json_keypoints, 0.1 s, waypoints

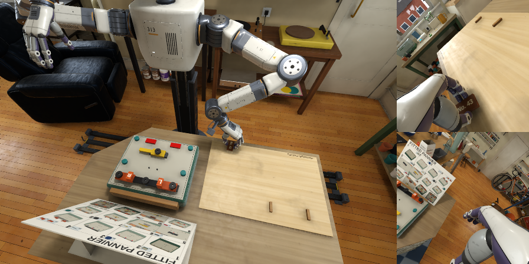R 408 -265 450, 0 0 -100, 100 0 0, 96, tips 15 -12 123, 21 106 124, 4 106 125, -13 107 122, -28 104 102. L 358 359 32, 0 0 -100, -10 -99 0, 26, tips 15 -27 124, 23 -68 125, 6 -67 125, -10 -40 62, -21 -40 56. Base. Camera 889 315 772, -61 -13 -78, -21 98 -1
{"right": {"points": [408.1, -265.2, 570.3, 350.1, -265.1, 450.4, 466.1, -265.2, 450.3], "thumb": [15.0, -12.0, 123.1], "index": [21.1, 105.7, 124.2], "middle": [4.0, 106.3, 125.3], "ring": [-12.5, 106.7, 121.6], "little": [-28.1, 104.4, 102.2]}, "left": {"points": [357.3, 359.1, 152.0, 355.4, 336.6, 31.9, 360.1, 382.0, 32.0], "thumb": [14.9, -26.8, 123.9], "index": [23.3, -67.5, 125.1], "middle": [5.8, -67.5, 124.6], "ring": [-9.8, -40.3, 61.9], "little": [-20.9, -40.1, 56.1]}, "base": [0.0, 0.0, 0.000]}

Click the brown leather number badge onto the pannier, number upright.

{"right": {"points": [408.2, -264.2, 570.3, 350.1, -264.2, 450.4, 466.1, -264.2, 450.3]}, "left": {"points": [356.6, 359.0, 187.2, 355.3, 343.6, 67.2, 358.7, 374.5, 67.2], "thumb": [15.9, -37.8, 121.9], "index": [23.3, -61.4, 124.0], "middle": [6.1, -63.8, 123.6], "ring": [-9.8, -40.3, 58.9], "little": [-20.9, -40.0, 54.1]}, "base": [0.0, 0.7, 0.000]}
